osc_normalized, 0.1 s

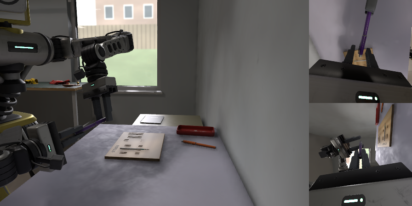R 393 -110 140, 22 97 10, 20 6 -98, 9. L 414 -7 154, 25 -19 -95, -92 24 -29, 32. Base. Camera 780 -617 334, -31 93 -19, 95 31 0

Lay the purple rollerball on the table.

[0.000, 0.000, 0.000, 0.000, 0.000, 0.000, 0.99, -0.016, -0.055, -0.001, -0.096, 0.024, -0.037, 0.42, 0.000, 0.000, 0.000]
